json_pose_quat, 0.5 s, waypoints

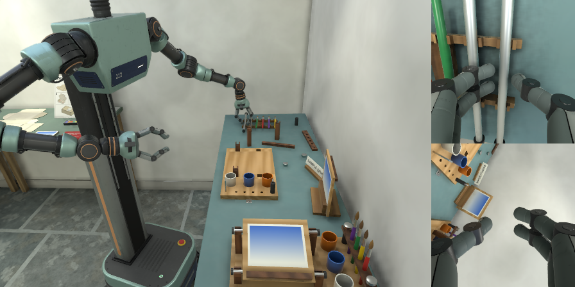R 345 -181 310, 70 69 -19, -23 47 85, 26, tips 0 -22 146, 12 21 147, -12 21 147. L 389 652 28, 15 3 -99, -97 -21 -15, 19, tips 0 19 146, 12 -18 147, -12 -18 147. Base. Camera 843 -909 767, -34 81 -48, 93 36 -6
{"right": {"position": [0.345, -0.181, 0.310], "rotation": [0.386, 0.106, 0.766, 0.503], "gripper": 0.026, "thumb": [0.000, -0.022, 0.146], "index": [0.012, 0.021, 0.147], "middle": [-0.012, 0.021, 0.147]}, "left": {"position": [0.389, 0.652, 0.028], "rotation": [0.060, -0.777, 0.625, -0.048], "gripper": 0.019, "thumb": [0.000, 0.019, 0.146], "index": [0.012, -0.018, 0.147], "middle": [-0.012, -0.018, 0.147]}, "base": [0.000, 0.000, 0.000]}

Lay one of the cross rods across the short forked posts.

{"right": {"position": [0.344, -0.181, 0.311], "rotation": [0.387, 0.106, 0.765, 0.504]}, "left": {"position": [0.388, 0.652, 0.029], "rotation": [0.059, -0.777, 0.624, -0.048], "gripper": 0.008, "thumb": [0.000, 0.013, 0.146], "index": [0.012, -0.013, 0.147], "middle": [-0.012, -0.011, 0.147]}}
